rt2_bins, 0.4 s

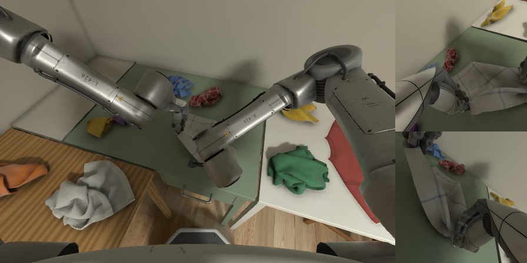R 410 -86 796, -1 0 -100, 93 -36 -1, 12, tips 16 34 135, 25 63 135, 7 62 135, -11 59 132. L 517 67 894, -19 8 -98, -90 39 21, 0, tips 17 -40 136, 26 -52 135, 8 -52 136, -12 -52 132. Base. Head 0 53. Camera 128 1 1395, 59 0 -80, 0 -100 0

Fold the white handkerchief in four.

0 128 128 128 128 128 128 255 129 131 128 128 123 128 128 123 128 128 123 128 128 128 128 128 128 128 255 128 128 128 128 128 128 128 128 128 128 128 128 128 128 128 128 128
